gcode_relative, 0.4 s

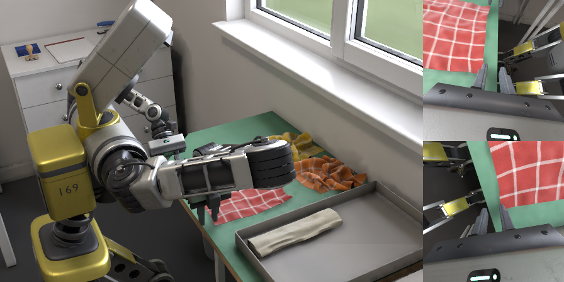R 258 -117 30, 0 14 -99, 100 -5 0, 26. L 259 114 28, -7 -76 -65, -99 12 -3, 26. Base. Camera -151 -1078 875, 35 79 -50, 90 -44 -5

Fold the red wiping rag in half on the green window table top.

T1 G91 G1 X2.7 Y0.8 Z16.0 A-1.4 B1.4 C-11.8 S29.0
T2 G91 G1 X-2.2 Y-0.7 Z12.8 A7.2 B-9.0 C-8.9 S29.4
